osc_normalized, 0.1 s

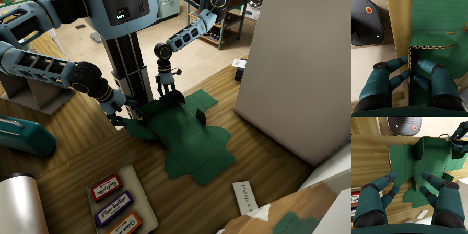R 425 -240 158, 2 32 -95, 1 95 32, 46, tips 19 -31 131, 19 31 131, -19 31 131, -19 -31 131. L 344 -11 47, 25 -19 -95, 97 -4 26, 0, tips 19 8 128, 19 -5 128, -19 -5 128, -19 7 128. Base. Camera 902 -349 656, -54 36 -76, 62 78 -6

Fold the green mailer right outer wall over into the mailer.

[0.061, 0.026, -0.004, -0.027, -0.047, -0.012, 0.42, 0.000, 0.011, 0.002, 0.000, -0.012, -0.001, 0.000, -0.008, -0.001, 0.000, 0.011, -0.001, -0.001, 0.001, 0.010, 0.000, 0.000, 0.000, 1.00, 0.000, 0.000, 0.000, 0.000, 0.000, 0.000, 0.000, 0.000, 0.000, 0.000, 0.000, 0.000, 0.000, 0.000, 0.000]
